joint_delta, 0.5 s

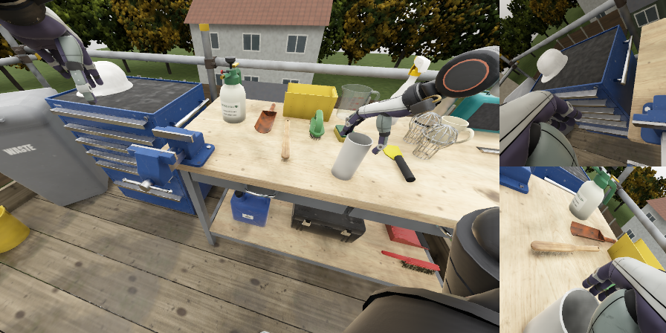R joints 66 124 -69 123 101 -44 1, 316 -508 1037, 0 0 -100, 100 0 0, 85, tips 15 -2 122, 21 99 120, 4 97 123, -12 97 120, -28 97 101. L joints 100 26 -66 88 62 -97 54, 613 69 1185, 0 0 -100, -100 0 0, 93, tips 15 10 122, 21 -103 119, 4 -105 123, -13 -106 119, -28 -102 98. Torso joints 393. Camera 122 -41 1306, 64 -36 -68, -49 -87 0

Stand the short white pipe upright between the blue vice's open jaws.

R492495470505476534508488t500507500i500498501m500490500r500492500l500495503
